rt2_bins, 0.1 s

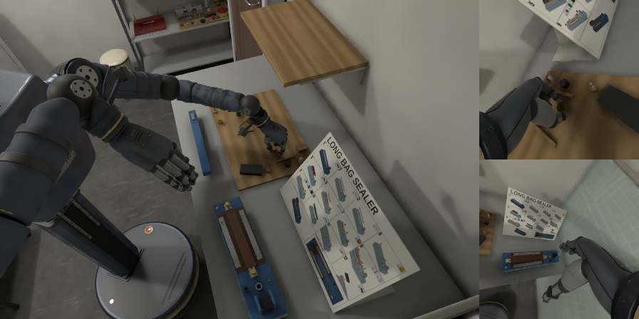R 440 29 439, 0 0 -100, 100 0 0, 96, tips 15 -12 123, 21 106 124, 4 106 125, -13 107 122, -28 104 102. L 584 442 34, 1 0 -100, -99 13 0, 7, tips 15 -31 124, 15 -63 125, 7 -44 65, -10 -41 58, -21 -40 52. Camera 728 -245 931, -24 55 -80, 95 30 -8

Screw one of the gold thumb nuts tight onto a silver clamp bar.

0 128 128 128 128 128 128 0 128 128 128 128 128 128 128 128 128 128 128 128 128 128 128 128 124 134 127 120 130 255 128 128 128 128 128 128 128 127 128 127 127 128 128 128 128
